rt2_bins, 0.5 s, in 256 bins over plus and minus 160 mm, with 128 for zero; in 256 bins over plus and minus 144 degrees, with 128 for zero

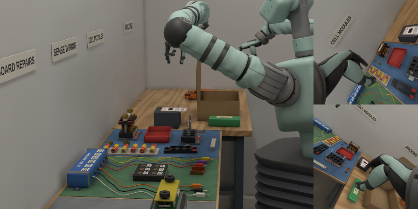R 438 -273 290, 4 22 -97, 92 37 12, 28, tips 13 11 105, 13 66 105, 5 37 62. L 516 118 343, -1 -1 -100, -99 -17 1, 25, tips 13 -13 105, 13 -64 105, 5 -37 62. Base. Camera -609 1670 588, 60 -77 -21, -79 -61 -2

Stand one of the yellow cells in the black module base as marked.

0 168 227 100 137 122 146 193 128 135 128 127 121 128 129 128 128 144 168 40 128 128 136 191 128 131 128 128 126 128 129 128 128 128 128 128
